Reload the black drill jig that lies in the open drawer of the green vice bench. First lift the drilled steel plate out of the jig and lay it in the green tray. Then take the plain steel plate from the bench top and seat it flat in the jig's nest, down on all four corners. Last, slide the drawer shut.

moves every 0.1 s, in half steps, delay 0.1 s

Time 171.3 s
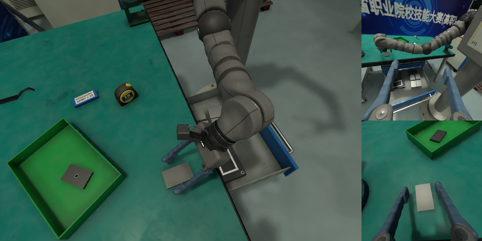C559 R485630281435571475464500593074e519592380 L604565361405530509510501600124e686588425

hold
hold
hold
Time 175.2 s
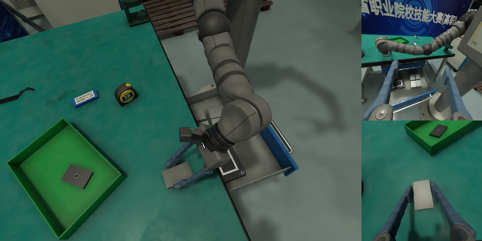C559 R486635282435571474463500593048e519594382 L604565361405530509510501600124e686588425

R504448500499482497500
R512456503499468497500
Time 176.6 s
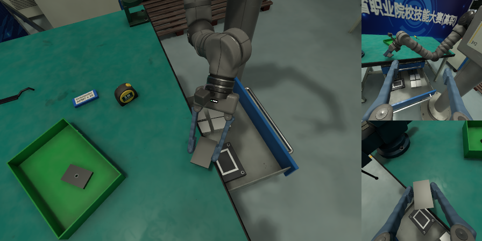C559 R508623293478574436406502534048e511615406 L604565361405530509510500600124e686588425

R564530545500454500500
R566544546500454500500
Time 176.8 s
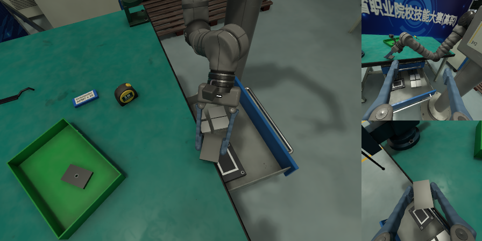C559 R513625297487574434402502521048e508617410 L604565361405530509510501600124e686588425

R566564548500452500500e448524562
R565584547500454500500e441522565
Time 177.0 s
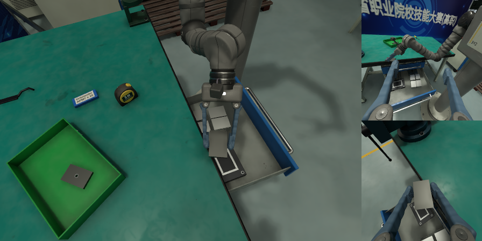C559 R519629301496574433400501507048e505619415 L604565361405530509510501600124e686588425

R557604545498458499500e438516562
R547618539497466501500e436512557
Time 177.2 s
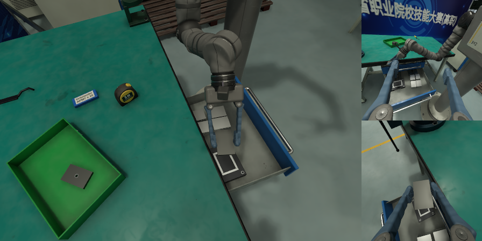C559 R525636305505574432400501493048e500621420 L604565361405530509510501600124e686588425

R538626530497472501500e444506548
R531632526497478501500e454504535
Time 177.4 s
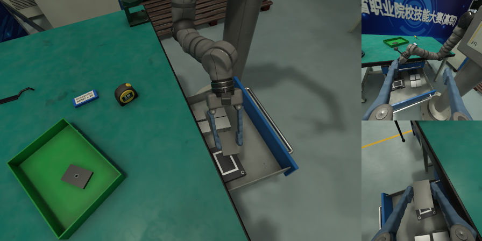C559 R529647308512573433401501483048e494623426 L604565361405530509510501600124e686588425

R523634519498482499500e451496519
R516636517498486499500e450492504
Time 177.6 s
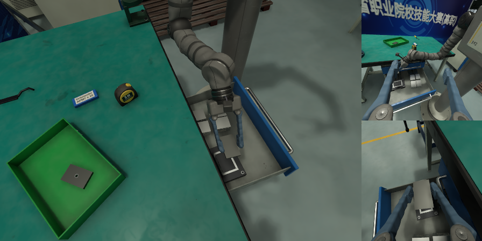C559 R532658310516573433403500476048e490623429 L604565361405530509510501600124e686588425

R510636511498488499500e452488487
R505636508497490501500e464488478
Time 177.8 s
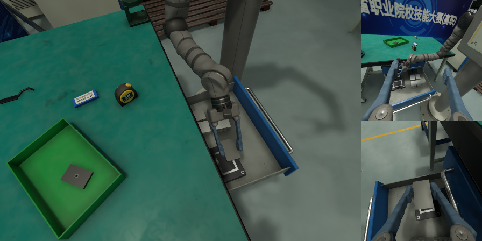C559 R534670311520572434404501472048e486622430 L604565361405530509510501600124e686588425

R502626504e480488471
R501614503500496500500e491488466
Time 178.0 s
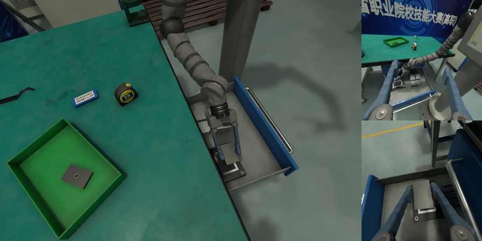C559 R534682312522572434405500469048e483621429 L604565361405530509510501600124e686588425

R499588502500496500500
R498564499
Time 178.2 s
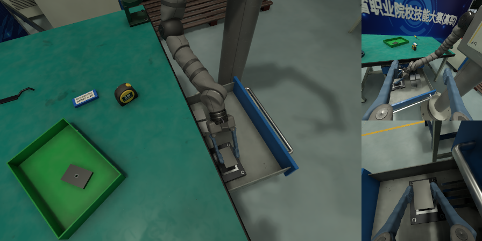C559 R535692312522571434405500468048e482620426 L604565361405530509510501600124e686588425

R497536501
hold
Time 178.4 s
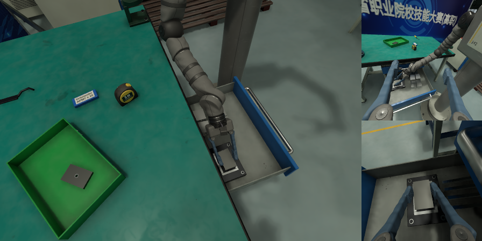C559 R534697312523571434405500467048e482620424 L604565361405530509510501600124e686588425

hold
hold
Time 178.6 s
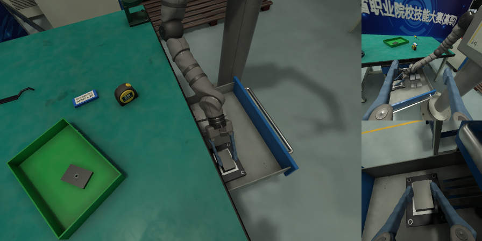C559 R534698312523571434406500467048e483620423 L604565361405530509510501600124e686588425

R500506500
R499512502
R501518503
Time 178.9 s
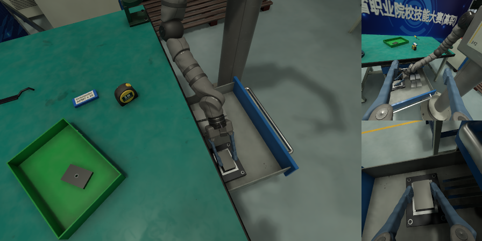C559 R534698312523571434405500467048e483620423 L604565361405530509510501600124e686588425

R501518503
R501518503
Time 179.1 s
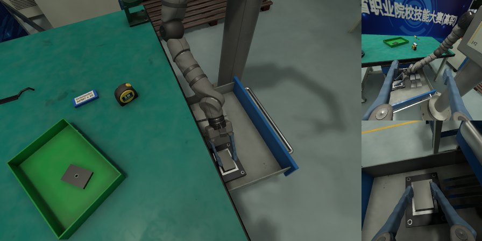C559 R534700312523571434405500467048e483620423 L604565361405530509510501600124e686588425

R500516500500500500511
R497512501
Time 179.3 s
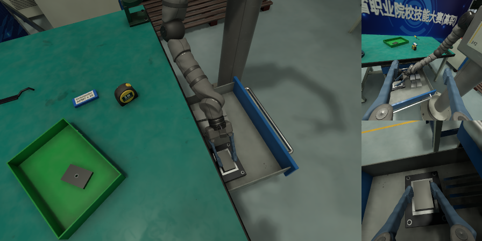C559 R534702312523571434405500467048e484620423 L604565361405530509510501600124e686588425

hold
hold
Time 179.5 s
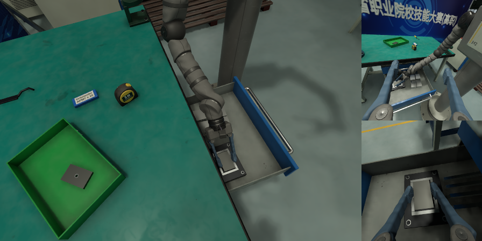C559 R534703312523571434405500467048e485620422 L604565361405530509510501600124e686588425

hold
hold
